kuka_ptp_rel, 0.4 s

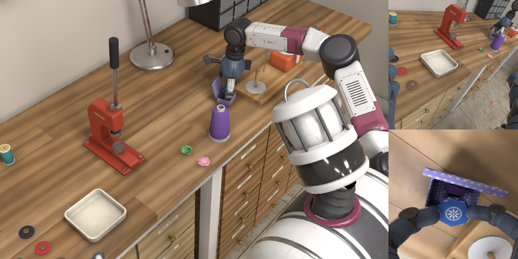R joints 132 42 49 60 120 75 -121, 713 -417 921, 7 5 -100, 64 -77 1, 28, tips 0 -23 129, 23 86 141, 0 22 131, -23 91 138. L joints 136 112 85 118 -37 -57 58, 479 398 1124, 64 -73 -24, -69 -68 25, 126, tips 0 76 145, 23 -74 147, 0 -74 147, -23 -74 147. Torso joints 122. Camera -10 579 1932, 47 -54 -70, -75 -66 1

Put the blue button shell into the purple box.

R: PTP_REL {A1 -1.27, A2 -0.40, A3 0.12, A4 -0.62, A5 0.00, A6 -0.88, A7 -0.17}
R: GRIP(13.0)
L: PTP_REL {A1 0.00, A2 0.01, A3 -0.04, A4 -0.06, A5 0.02, A6 -0.03, A7 -0.06}
